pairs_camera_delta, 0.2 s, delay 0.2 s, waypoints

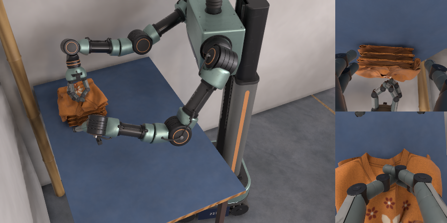R -383 -55 1652, 14 94 32, -91 25 -34, 0, tips 0 4 140, 12 -5 142, -12 14 144. L -331 57 1579, -31 3 95, -91 29 -31, 110, tips 0 64 145, 12 -63 146, -12 -62 147. Base. Camera 1201, 0 -73 -68

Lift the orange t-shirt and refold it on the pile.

R: position x=-1 y=-9 z=+1 rotation rx=-0.1 ry=+0.2 rz=-0.3 grip=+57 thumb thumb_x=+0 thumb_y=-43 thumb_z=+4 index index_x=+0 index_y=+42 index_z=+6 middle middle_x=+0 middle_y=+25 middle_z=+3 | L: position x=-1 y=+0 z=+0 rotation rx=+0.0 ry=-0.1 rz=-0.2 grip=-1 thumb thumb_x=+0 thumb_y=-1 thumb_z=+0 index index_x=+0 index_y=+0 index_z=+1 middle middle_x=+0 middle_y=+0 middle_z=+0 | base forward=+0 left=+0 turn_left=+0.0
